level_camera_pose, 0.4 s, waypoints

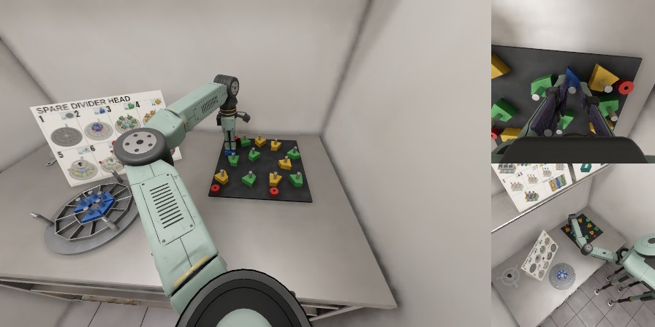R -67 437 597, 0 100 0, -1 0 100, 21. Base. Camera 507, 0 68 73, 100 0 0
R483609399500600500499500600021 B500500500

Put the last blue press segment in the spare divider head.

R483612399
